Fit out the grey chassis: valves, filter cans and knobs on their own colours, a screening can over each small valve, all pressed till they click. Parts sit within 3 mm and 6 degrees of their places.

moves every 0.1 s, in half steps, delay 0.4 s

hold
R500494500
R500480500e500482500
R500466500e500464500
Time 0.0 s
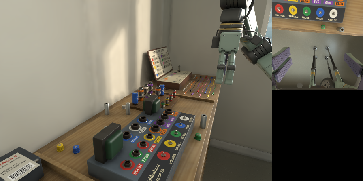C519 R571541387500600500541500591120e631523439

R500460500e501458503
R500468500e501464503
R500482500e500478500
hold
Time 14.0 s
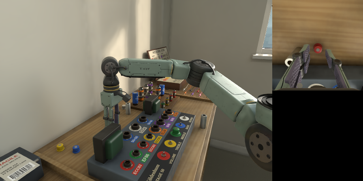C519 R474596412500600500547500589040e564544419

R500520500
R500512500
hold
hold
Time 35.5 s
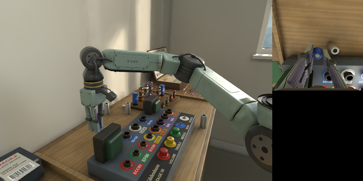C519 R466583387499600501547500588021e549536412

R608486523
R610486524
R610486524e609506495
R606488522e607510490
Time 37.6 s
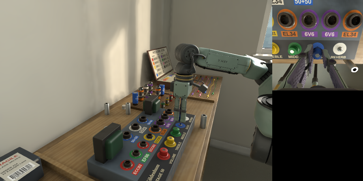C519 R543583403500600500547500588021e631544409

R500520500
R500522500
R500518500
hold
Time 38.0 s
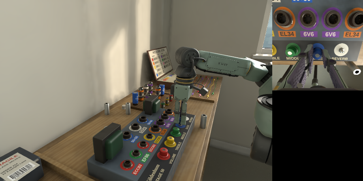C519 R544586403500600500547500588021e632546409

R502518501
hold
hold
R500508500
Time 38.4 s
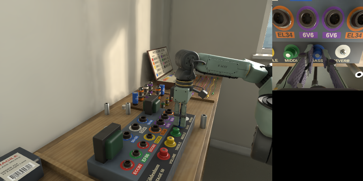C519 R544588403500600501547500588021e632548410

R500500500
R503498499
R503498499500500500513
hold
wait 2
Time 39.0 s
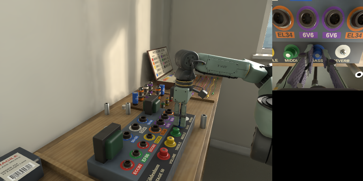C519 R544588403500600500547500588021e631548410

hold
R500498500
hold
hold
R500498500
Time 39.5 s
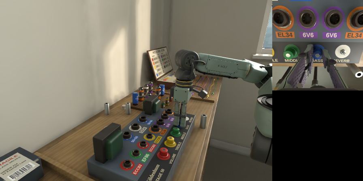C519 R544588403500600500547500588023e632548409

R500486500
R500474500e500482496
R500468500e498478495
R500470500
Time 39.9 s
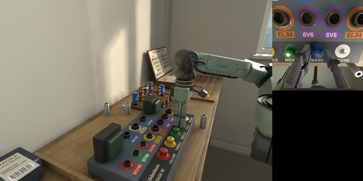C519 R544588403500600500547500588035e632548409

R500482500
hold
hold
hold
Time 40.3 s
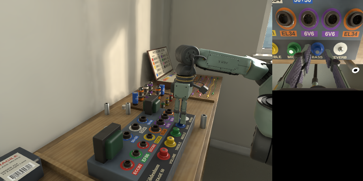C519 R544583403500600500547500588035e631544409

B500498500
B500495500
B501489500
B502483500
B502478500
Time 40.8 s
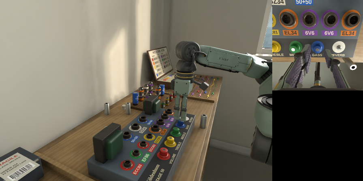C519 R544581403500600500547500588035e631543409

B503474500
B503470500
B503466500
B504463500
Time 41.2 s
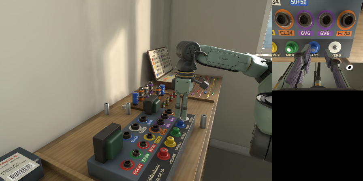C519 R546581407500600501547499588035e633543413

B504460500
B504459500
B504459500
B504460500
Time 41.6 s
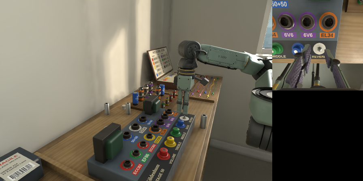C519 R551581419500600500547499588035e638543425

B504460500
B504461500
B504463500
B504467500
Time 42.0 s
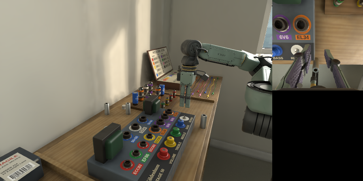C519 R558581436500600500547500588035e645543441

B503471499
B502475499
B502480500
B502486501
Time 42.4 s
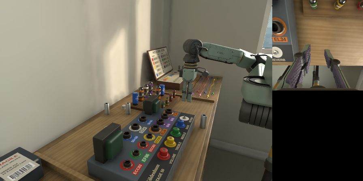C519 R564581452500600500547500588035e651543457

B501491500
hold
hold
hold
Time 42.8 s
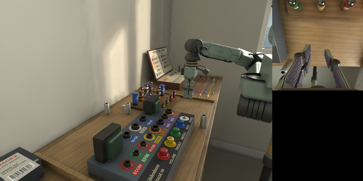C519 R569581463500600500547500588035e656543468

hold
hold
R488490501
R472482503500500500506
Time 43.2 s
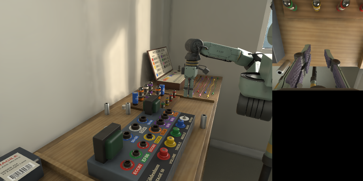C519 R570581465500600500547500588035e657543470

R444480508
R418482512
R401484516
R397486516e401470522
